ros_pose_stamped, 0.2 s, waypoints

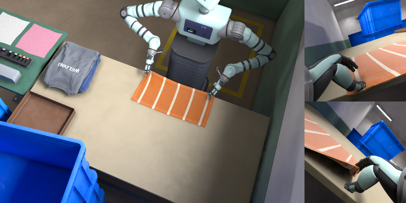R 346 -232 846, 36 8 -93, 93 -3 36, 40, tips 13 13 104, 18 66 105, 3 65 105. L 340 220 846, 35 -47 -81, -94 -18 -31, 40, tips 13 -13 104, 18 -66 105, 3 -66 105. Base. Camera 1504 173 2671, -45 -14 -88, -38 92 5
right_pose: {position: {x: 0.3456, y: -0.2320, z: 0.8456}, orientation: {x: 0.699, y: 0.690, z: 0.159, w: 0.098}}
right_gripper: {position: 0.0399}
right_thumb: {thumb_x: 0.0131, thumb_y: 0.0130, thumb_z: 0.1042}
right_index: {index_x: 0.0177, index_y: 0.0660, index_z: 0.1053}
right_middle: {middle_x: 0.0034, middle_y: 0.0650, middle_z: 0.1052}
left_pose: {position: {x: 0.3395, y: 0.2201, z: 0.8459}, orientation: {x: 0.704, y: -0.638, z: 0.304, w: 0.059}}
left_gripper: {position: 0.0404}
left_thumb: {thumb_x: 0.0129, thumb_y: -0.0128, thumb_z: 0.1041}
left_index: {index_x: 0.0178, index_y: -0.0657, index_z: 0.1051}
left_middle: {middle_x: 0.0032, middle_y: -0.0659, middle_z: 0.1053}
base: {forward: 0.0000, left: 0.0000, turn_left: 0.000}

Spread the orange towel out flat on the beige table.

right_pose: {position: {x: 0.3555, y: -0.2322, z: 0.8415}, orientation: {x: 0.700, y: 0.691, z: 0.155, w: 0.094}}
right_gripper: {position: 0.0394}
right_thumb: {thumb_x: 0.0129, thumb_y: 0.0124, thumb_z: 0.1039}
right_index: {index_x: 0.0156, index_y: 0.0590, index_z: 0.1043}
right_middle: {middle_x: 0.0060, middle_y: 0.0699, middle_z: 0.1060}
left_pose: {position: {x: 0.3494, y: 0.2201, z: 0.8418}, orientation: {x: 0.706, y: -0.638, z: 0.300, w: 0.062}}
left_gripper: {position: 0.0403}
left_thumb: {thumb_x: 0.0127, thumb_y: -0.0126, thumb_z: 0.1042}
left_index: {index_x: 0.0177, index_y: -0.0664, index_z: 0.1048}
left_middle: {middle_x: 0.0033, middle_y: -0.0663, middle_z: 0.1049}
base: {forward: 0.0016, left: 0.0000, turn_left: 0.000}
